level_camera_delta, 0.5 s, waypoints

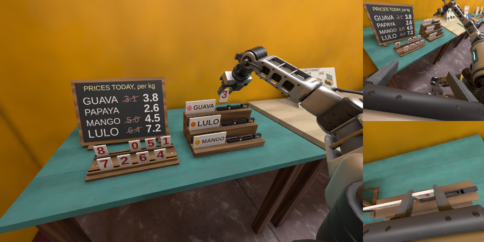R 206 190 631, -16 74 65, 97 1 24, 43. L -409 66 -32, 55 48 69, 79 -4 -61, 110. Head -33 29. Camera 421, 0 49 87, 100 0 0

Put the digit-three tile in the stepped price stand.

R500518500500500500490 L500500500
